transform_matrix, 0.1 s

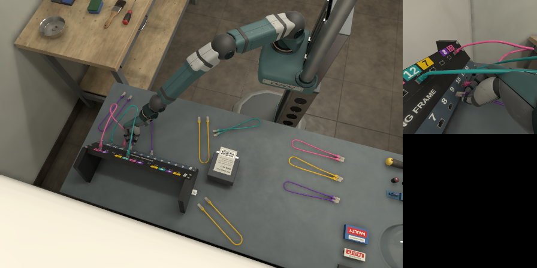R 615 623 913, -6 69 -72, 100 3 -6, 1, tips 14 36 125, 16 59 126, 6 45 63. Base. Camera 117 934 2090, 16 -35 -93, -95 -30 -5
matrix: 0.018 0.998 -0.059 0.615 0.722 0.028 0.691 0.623 0.691 -0.055 -0.720 0.913; gripper: 0.001; thumb: 0.014 0.036 0.125; index: 0.016 0.059 0.126; middle: 0.006 0.045 0.063
base: 0.000 0.000 0.000

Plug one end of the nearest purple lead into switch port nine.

matrix: 0.018 0.998 -0.058 0.615 0.723 0.027 0.691 0.624 0.691 -0.054 -0.721 0.912; gripper: 0.000; thumb: 0.015 0.046 0.123; index: 0.018 0.049 0.123; middle: 0.006 0.045 0.064
